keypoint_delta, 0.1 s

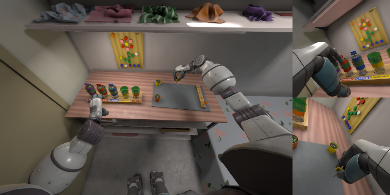R 286 612 679, -2 100 1, -79 -2 62, 0, tips 21 48 153, 34 68 155, 9 69 154. L -283 553 354, -9 83 55, 37 54 -75, 80, tips 21 -8 153, 33 -107 154, 9 -108 155. Base. Head -8 53. Camera 745, 0 80 61, 100 0 0

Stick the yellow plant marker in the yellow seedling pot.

R436498520494500505502500501t503522491i498490496m499489495 L499500500503503496500498503t500500500i500500500m500500500 B500500500
